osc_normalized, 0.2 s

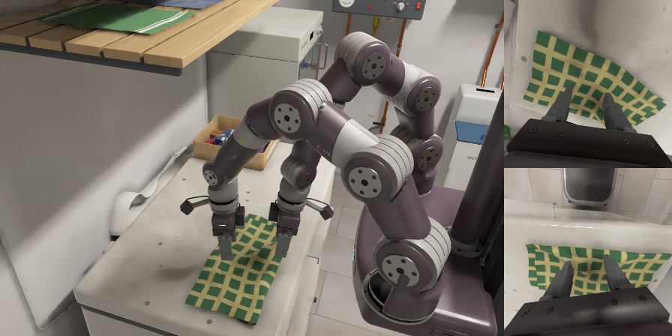R 329 -2 78, 11 2 -99, -25 97 -1, 56. L 448 61 84, -7 0 -100, 24 -97 -1, 56. Base. Camera 162 770 812, 26 -80 -54, -95 -32 2

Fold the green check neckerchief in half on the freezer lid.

[0.021, 0.057, -0.019, 0.006, -0.013, -0.170, -0.19, 0.066, -0.106, -0.039, -0.007, 0.009, -0.178, -0.19, 0.000, 0.000, 0.000]
